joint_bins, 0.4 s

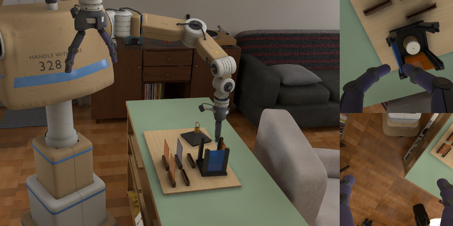R joints 150 -12 -118 67 -85 69 66, 343 -52 607, 0 0 -100, 0 100 0, 126, tips 0 -74 146, 0 74 147. L joints 88 51 -116 68 -61 9 60, 423 478 204, 3 -2 -100, -64 76 -3, 18, tips 0 17 146, 0 -17 146. Torso joints 641. Base. Camera 1147 -553 939, -62 64 -46, 69 72 6

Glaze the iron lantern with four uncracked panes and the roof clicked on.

128 128 128 128 128 128 128 255 128 128 128 128 128 128 147 153 128 195 115 106 104 37 128 128 128 128 128 128 128 128 128 128
